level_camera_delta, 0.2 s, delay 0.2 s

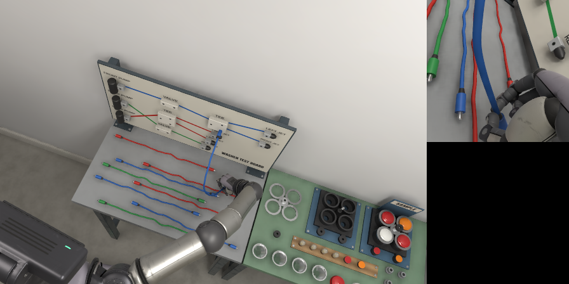R 192 1400 472, -9 100 -5, -60 -2 80, 0, tips 15 31 90, 16 45 92, 5 38 53, -8 35 48. Base. Camera 1443, 10 89 44, 99 -11 0

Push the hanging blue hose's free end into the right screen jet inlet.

R511414474471462462501t502514492i503487491m500500500r500501499 B500500500
